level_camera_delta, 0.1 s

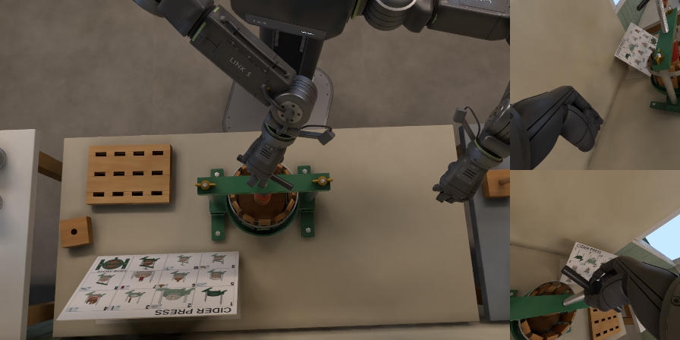R 25 870 183, 2 100 3, -57 3 -82, 20, tips 12 27 105, 19 59 104, 2 60 104, -8 34 56, -18 33 50. L 384 906 154, -5 99 -8, 56 10 83, 0, tips 18 -37 67, 15 -40 105, 5 -37 62, -8 -34 55, -19 -32 50. Base. Camera 2048, 0 98 21, 100 0 0

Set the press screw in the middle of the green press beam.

R500496500500500501485t502518494i499492498m501492497r500500501l500500500 L500500500500500500500t500500500i500500500m500500500r500500500l500500500 B500500500
